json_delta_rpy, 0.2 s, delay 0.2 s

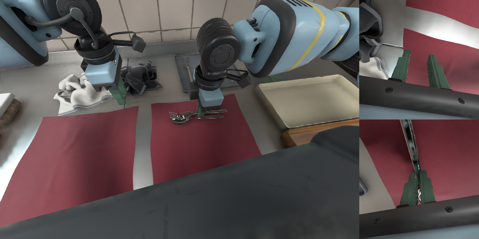R 418 -145 48, 0 1 -100, -100 9 0, 7. L 490 81 104, 0 0 -100, -99 10 0, 30. Base. Head -14 57. Camera 192 -17 388, 52 -13 -84, -25 -97 0

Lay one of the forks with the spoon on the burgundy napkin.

{"right": {"position": {"x": 0.0, "y": 0.1, "z": -2.7}, "grip": 0.00}}
